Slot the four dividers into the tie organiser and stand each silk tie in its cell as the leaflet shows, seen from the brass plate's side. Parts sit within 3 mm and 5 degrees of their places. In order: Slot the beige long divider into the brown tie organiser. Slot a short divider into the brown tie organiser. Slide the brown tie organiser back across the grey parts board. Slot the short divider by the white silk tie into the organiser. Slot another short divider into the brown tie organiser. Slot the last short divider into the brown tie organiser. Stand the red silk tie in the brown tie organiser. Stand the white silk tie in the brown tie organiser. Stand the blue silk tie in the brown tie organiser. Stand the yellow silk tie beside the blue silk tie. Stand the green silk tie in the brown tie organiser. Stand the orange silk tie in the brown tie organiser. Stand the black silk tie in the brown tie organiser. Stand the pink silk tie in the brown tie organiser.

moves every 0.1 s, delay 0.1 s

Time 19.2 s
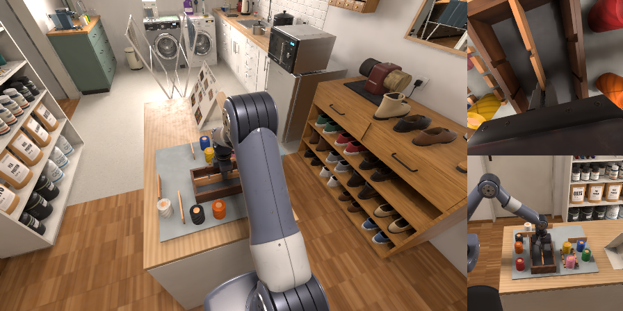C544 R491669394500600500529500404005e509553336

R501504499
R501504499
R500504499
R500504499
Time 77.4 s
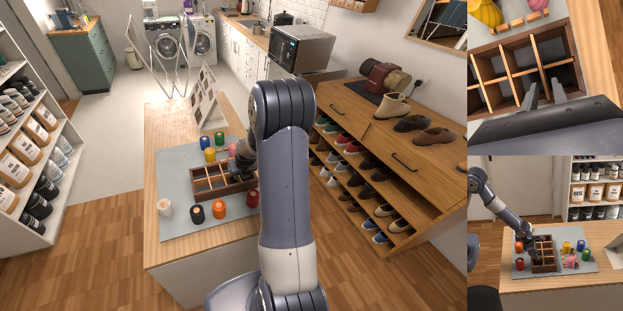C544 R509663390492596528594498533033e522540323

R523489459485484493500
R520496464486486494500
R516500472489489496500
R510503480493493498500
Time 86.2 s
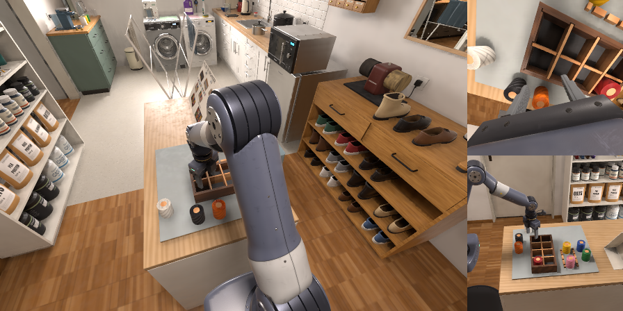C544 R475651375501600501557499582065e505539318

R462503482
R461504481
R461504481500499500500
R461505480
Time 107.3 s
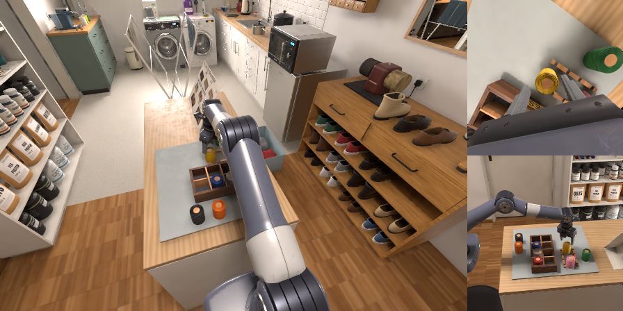C544 R471658431484598507539499592065e505576350

R504510500
R503513500
R501512499
R501510499
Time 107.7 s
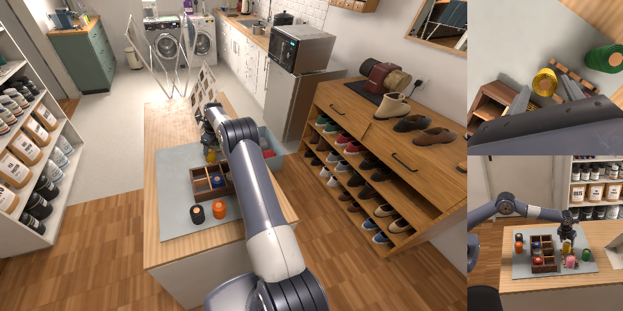C544 R471663432484598507539500592065e505578351

R501507499
hold
hold
R500499499500500500478
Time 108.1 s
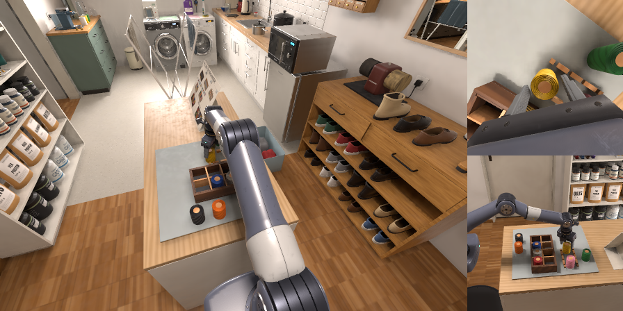C544 R472665432484598507539500592065e505579352

hold
hold
hold
hold
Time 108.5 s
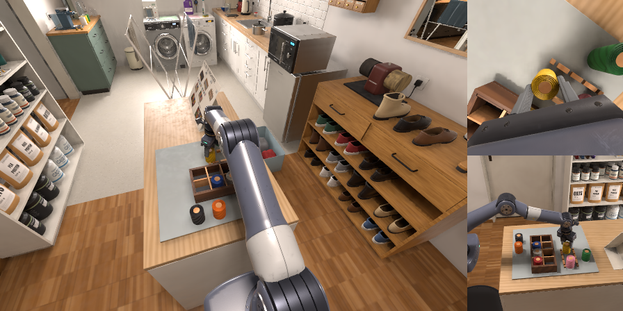C544 R471666431484598507539500592051e505579352

hold
hold
R501499500500500500504
hold
R501499499
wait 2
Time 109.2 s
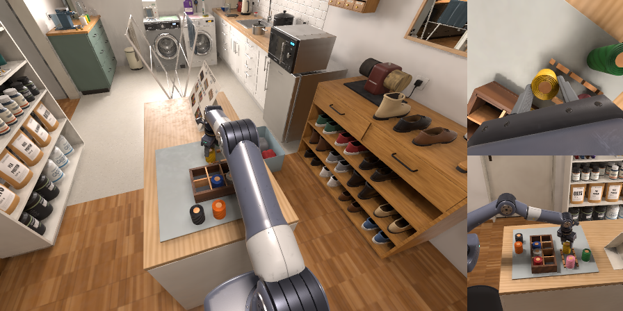C544 R472666432484598507539500592050e505579352

hold
R501487499
R500474498
R500464490
R499462479500501500500
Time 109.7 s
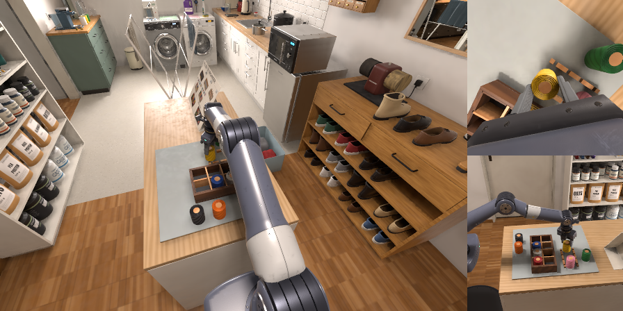C544 R471660431484598507539499592050e505576351

R498465467500502500500
R498474458500502500500
R497480452500502500500
R497484451499502500500
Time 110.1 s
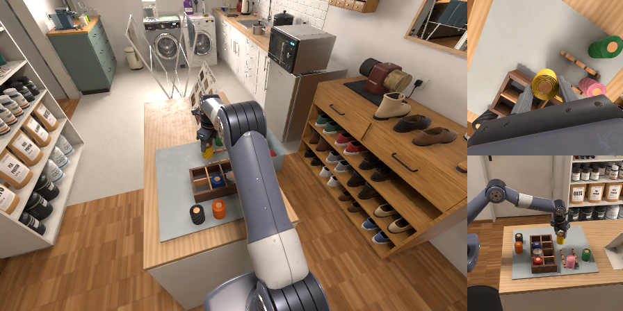C544 R471646418484598508541499591050e506558339

R497488450499502500500
R497492451499503500500
R498495455
R499498460500502500500
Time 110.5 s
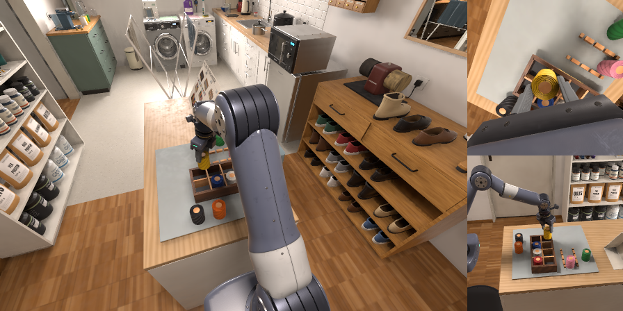C544 R469641396484598509545499589050e507543324

R499501467
R499504475
R499506485
R500505492
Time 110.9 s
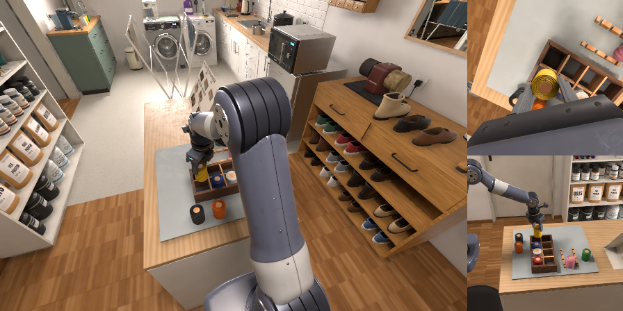C544 R468642382485598509546499589050e508537315

R501503497
hold
hold
R501499499500501500500
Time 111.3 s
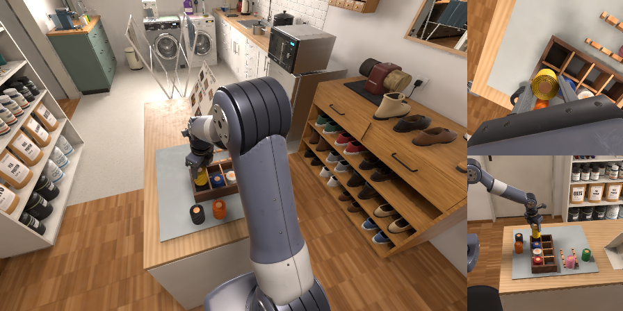C544 R468644380484598509546499589050e508537315

hold
hold
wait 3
R501507500
R501515500
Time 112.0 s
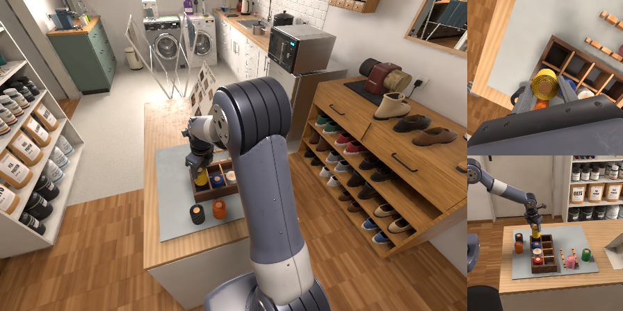C544 R468644380485598509547499588050e508537315

R501520499
R501521499
R501522499
R501521500
